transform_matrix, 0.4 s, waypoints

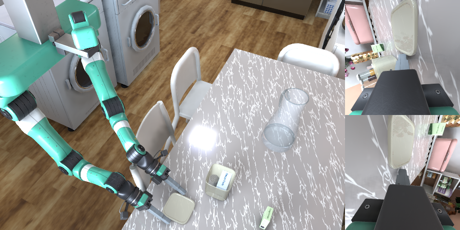R 612 -221 17, 87 1 -50, 50 -1 87, 0. L 614 -87 17, 86 -2 -50, -50 0 -86, 0. Base. Camera 826 -607 1115, -30 59 -75, 89 45 0
right matrix: -0.005 0.501 0.865 0.612 1.000 -0.007 0.010 -0.221 0.011 0.865 -0.501 0.017; gripper: 0.000
left matrix: -0.022 -0.504 0.864 0.614 -1.000 0.002 -0.024 -0.087 0.010 -0.864 -0.504 0.017; gripper: 0.000
base: 0.000 0.000 0.000

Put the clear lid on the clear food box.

right matrix: -0.002 0.504 0.864 0.612 1.000 -0.010 0.008 -0.214 0.013 0.864 -0.504 0.017
left matrix: -0.022 -0.505 0.863 0.614 -1.000 0.001 -0.025 -0.094 0.011 -0.863 -0.505 0.017
